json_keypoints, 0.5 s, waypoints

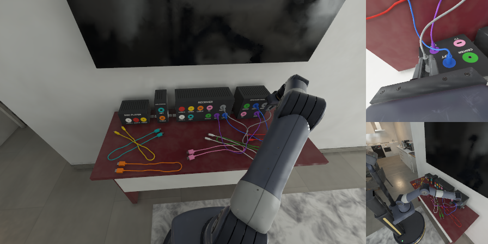R 624 -412 118, 37 -2 -93, 4 100 0, 13. Base. Head -6 46. Camera 21 144 676, 69 -7 -72, -10 -100 0
{"arm": {"points": [579.0, -410.5, 229.4, 622.9, -428.7, 118.0, 624.1, -396.3, 117.9]}, "base": [0.0, 0.0, 0.000], "head": [-0.100, 0.798]}

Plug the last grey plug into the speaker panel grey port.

{"arm": {"points": [592.2, -410.4, 230.1, 636.9, -422.5, 119.0, 637.6, -402.3, 118.9]}, "base": [-0.2, 0.0, 0.000]}
